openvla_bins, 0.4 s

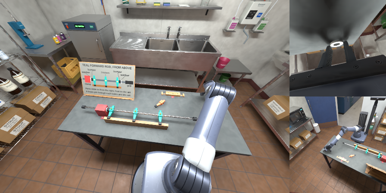R 653 7 870, 70 40 59, -14 -74 66, 30. Base. Head 8 48. Camera 1526, 0 -67 -74

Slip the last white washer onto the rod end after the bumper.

108 116 84 124 105 158 1 128 128 128 128 128
